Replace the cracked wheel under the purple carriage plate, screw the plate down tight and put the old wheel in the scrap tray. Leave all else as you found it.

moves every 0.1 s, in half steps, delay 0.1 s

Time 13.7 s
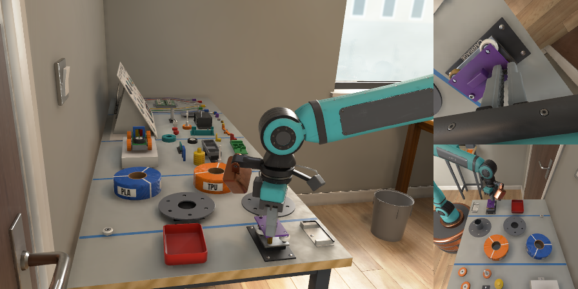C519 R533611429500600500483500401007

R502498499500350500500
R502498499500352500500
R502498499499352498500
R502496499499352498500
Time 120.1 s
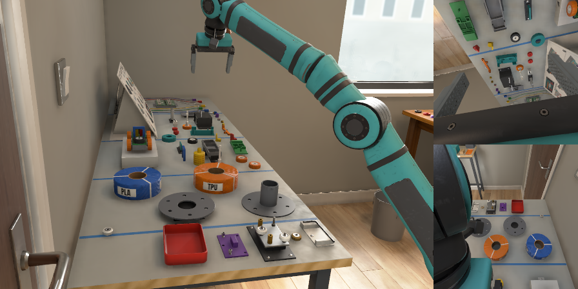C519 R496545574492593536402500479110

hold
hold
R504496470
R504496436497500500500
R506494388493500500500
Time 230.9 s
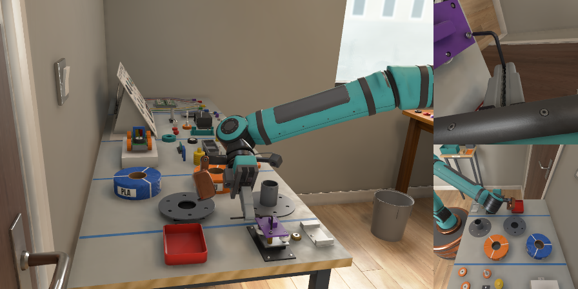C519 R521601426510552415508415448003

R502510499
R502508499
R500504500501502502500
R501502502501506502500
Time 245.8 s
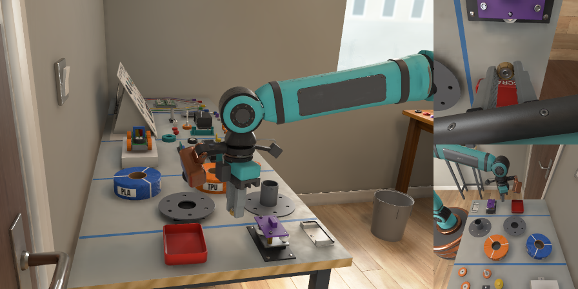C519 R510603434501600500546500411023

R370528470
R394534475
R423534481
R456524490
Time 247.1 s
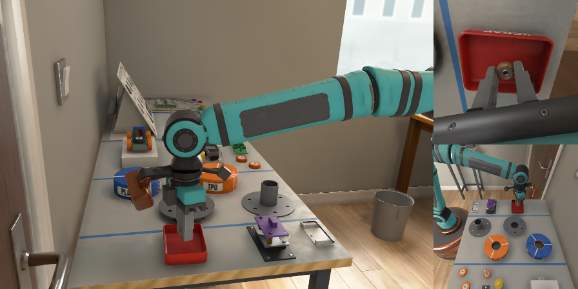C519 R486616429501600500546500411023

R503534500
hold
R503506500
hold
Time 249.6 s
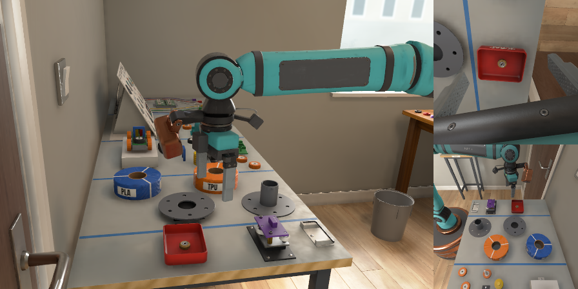C519 R501586430500600500546500411110

hold
hold
R503498500
hold
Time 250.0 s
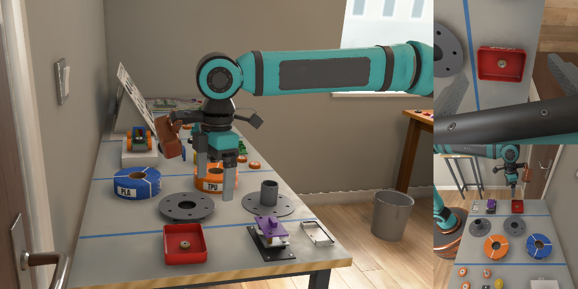C519 R501585430500600500546500411110

hold
hold
hold
hold
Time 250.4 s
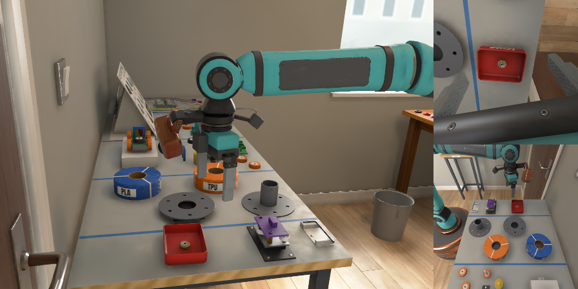C519 R501585430500600500546500411110

done
